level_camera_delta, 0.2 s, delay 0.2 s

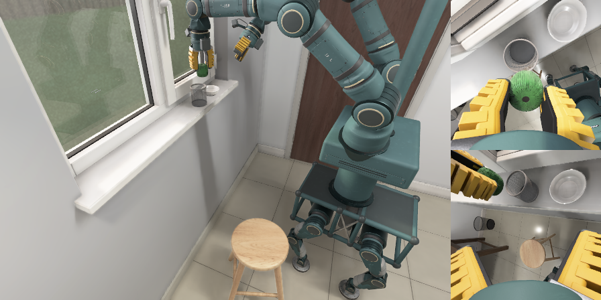R 46 267 1027, -56 76 -32, 8 44 90, 87. L -91 279 954, -1 100 4, 90 -1 43, 36. Camera 1336, 0 58 82, 100 0 0

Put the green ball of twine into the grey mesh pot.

R500500500500500500500 L477534517500500501492
